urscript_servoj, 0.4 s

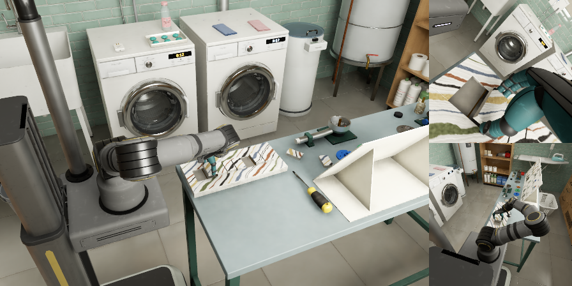R joints -94 -55 -95 127 -24 52 -78, 351 28 47, 0 -1 -100, -2 100 -1, 52, tips 11 7 104, 18 71 105, 4 71 105. Torso joints 537. Base. Camera 58 -805 823, 28 74 -61, 94 -35 -1
servoj([-1.6329, -0.9627, -1.6521, 2.2232, -0.4110, 0.9066, -1.3660])
rq_move(92)
set_thumb([0.011, 0.007, 0.104])
set_index([0.018, 0.071, 0.105])
set_middle([0.004, 0.071, 0.105])
set_torso([0.537])
set_base([0.000, 0.000, 0.0000])

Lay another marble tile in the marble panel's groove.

servoj([-1.6990, -0.9472, -1.7095, 2.2006, -0.4194, 0.9092, -1.3311])
rq_move(139)
set_thumb([0.013, 0.019, 0.103])
set_index([0.017, 0.064, 0.105])
set_middle([0.004, 0.067, 0.104])
set_base([0.000, 0.000, -0.0001])
